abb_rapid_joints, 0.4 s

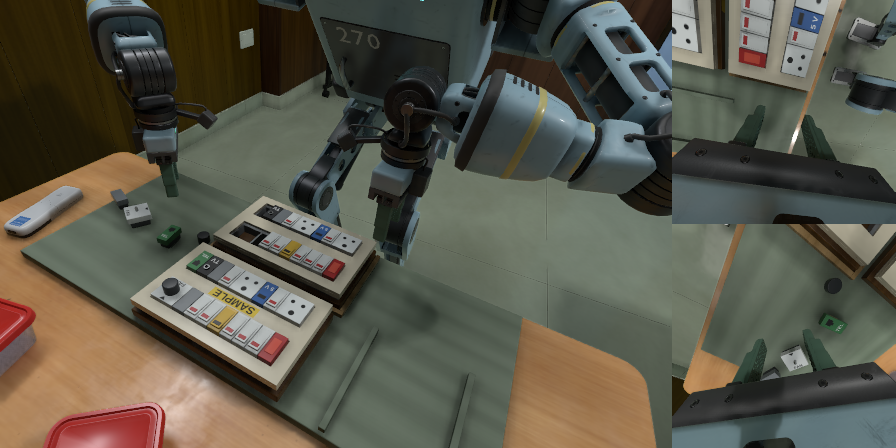R joints 111 58 -97 118 70 -74 -72, 453 -267 100, 0 1 -100, 70 71 0, 52. L joints 99 43 -81 131 65 -95 -5, 388 153 145, 0 0 -100, -100 0 0, 52. Torso joints 181. Base. Camera 869 272 519, -72 -31 -62, -47 88 9
T_ROB_R: MoveAbsJ [110.7,58.0,-96.5,118.0,69.6,-74.5,-72.2], vmax, fine, tool0;
T_ROB_R: g_MoveTo 51.8;
T_ROB_L: MoveAbsJ [99.3,42.9,-80.8,131.2,65.1,-95.2,-4.9], vmax, fine, tool0;
T_ROB_L: g_MoveTo 51.8;
Set_torso [181.0];
Set_base [0.0,0.0,0.0];

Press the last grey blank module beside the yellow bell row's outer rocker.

T_ROB_R: MoveAbsJ [110.5,64.6,-98.8,104.5,74.2,-66.6,-111.7], vmax, fine, tool0;
T_ROB_L: MoveAbsJ [99.1,42.9,-81.0,131.0,64.9,-95.0,-5.0], vmax, fine, tool0;
Set_torso [182.1];
